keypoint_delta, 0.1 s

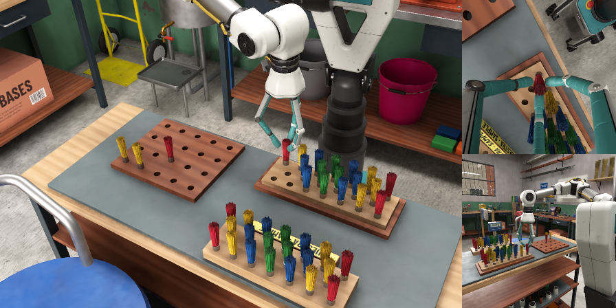R 88 708 899, 2 100 0, 100 -2 -4, 21, tips 0 -17 198, 14 9 199, -15 9 199. Base. Camera 1659, -4 63 77, 100 6 0

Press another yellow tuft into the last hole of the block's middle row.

R493474500496500501505500501t500500500i502501500m498501500 B500500500
